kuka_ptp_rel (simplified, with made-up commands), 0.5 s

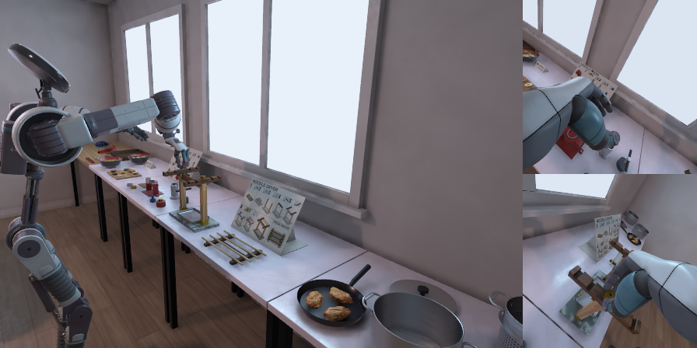R joints 118 5 -115 85 -89 101 -29, 695 58 1110, 1 1 -100, 22 -98 -1, 17, tips 21 40 153, 33 76 154, 9 77 154. L joints 72 97 -65 129 40 -36 126, 616 432 1230, 58 -57 -58, -70 -71 0, 47, tips 21 -24 153, 30 -91 155, 6 -91 154. Torso joints 547. Base. Camera -161 -1717 1577, 62 74 -26, 77 -63 3

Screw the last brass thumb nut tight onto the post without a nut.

R: PTP_REL {A1 -6.89, A2 -2.48, A3 4.50, A4 -22.21, A5 26.66, A6 8.27, A7 46.12}
R: GRIP(1.7)
L: PTP_REL {A1 0.01, A2 0.02, A3 0.00, A4 0.06, A5 -0.03, A6 -0.03, A7 0.04}
L: GRIP(46.3)
